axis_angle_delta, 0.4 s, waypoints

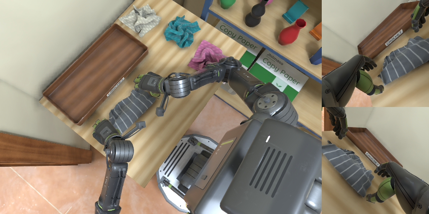R 435 -108 70, 9 1 -100, 98 16 9, 73, tips 15 3 125, 21 91 126, 4 91 125, -13 91 122, -28 92 108. L 449 105 70, 3 0 -100, -99 14 -3, 61, tips 15 -9 125, 21 -85 125, 4 -86 125, -12 -86 122, -27 -88 109. Base. Camera 227 96 933, 14 -21 -97, -81 -59 1

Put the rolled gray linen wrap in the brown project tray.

right position: -0.2 0.4 -5.1; rotation: 0.56 -0.77 0.31 0.1; gripper: 7.3; thumb: 0.0 0.0 0.0; index: 0.0 0.0 0.0; middle: 0.0 0.0 0.0; ring: 0.0 0.0 0.0; little: 0.0 0.0 0.0
left position: 0.0 -0.5 -5.2; rotation: 0.34 0.94 0.07 0.1; thumb: 0.0 -0.1 0.0; index: 0.0 0.0 0.0; middle: 0.0 0.1 0.0; ring: 0.0 0.1 0.0; little: 0.0 0.1 0.0
base: 0.0 0.0 0.0
